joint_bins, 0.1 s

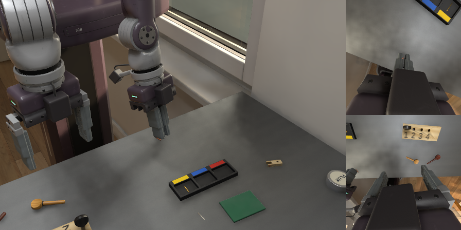R joints 17 8 48 99 0 25 -17, 366 -283 129, 1 0 -100, 0 -100 0, 94. L joints -45 25 58 81 -54 14 104, 357 -44 28, 24 3 -97, 12 -99 -1, 7. Torso joints 742. Camera 830 -456 513, -59 56 -58, 69 73 0

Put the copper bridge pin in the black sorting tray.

128 128 128 128 128 128 128 255 128 129 131 125 126 128 130 23 128
